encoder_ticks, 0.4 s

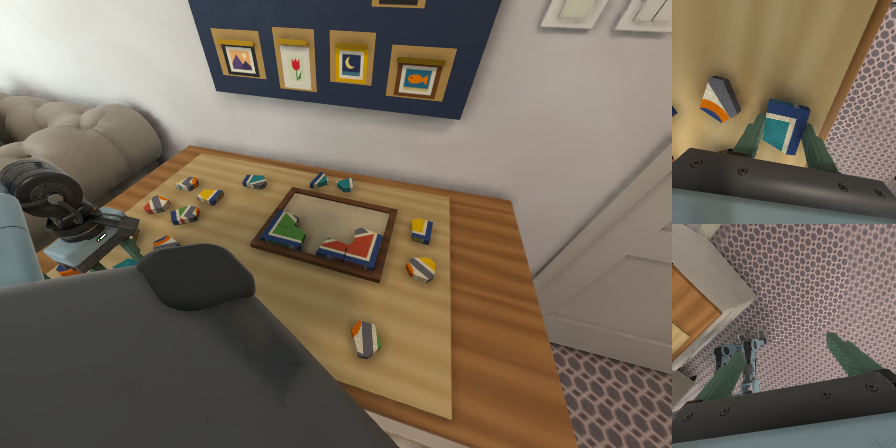R joints 39 122 11 108 126 -96 21, 376 -446 333, 0 0 -100, 0 -100 0, 110. L joints 104 139 -98 129 -92 65 -73, 125 572 38, 1 0 -100, -89 -46 -1, 49. Torso joints 334. Base. Head 43 46. Camera 197 55 476, 51 48 -71, 68 -73 0
2489,3432,2179,3272,3480,950,2287,110,3229,3631,928,3521,996,2788,1219,49,334,0,0,2048,2536,2567

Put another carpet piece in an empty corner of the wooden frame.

2488,3432,2178,3273,3479,952,2288,110,3221,3558,1013,3528,1024,2844,1541,47,336,0,0,2048,2536,2567
